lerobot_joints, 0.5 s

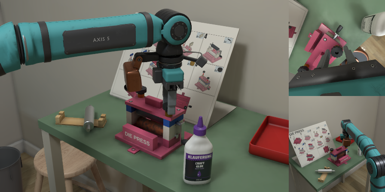R joints 41 7 82 0 90 -167, 566 -439 145, 0 0 -100, -81 -59 0, 44. Camera -274 -767 578, 82 40 -41, 43 -90 -1
{"j1.pos": 40.9, "j2.pos": 7.1, "j3.pos": 82.3, "j4.pos": -0.1, "j5.pos": 90.4, "j6.pos": -167.2, "grip.pos": 40}

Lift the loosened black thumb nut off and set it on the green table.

{"j1.pos": 41.1, "j2.pos": 7.1, "j3.pos": 82.2, "j4.pos": 0.4, "j5.pos": 90.6, "j6.pos": -108.2, "grip.pos": 40}
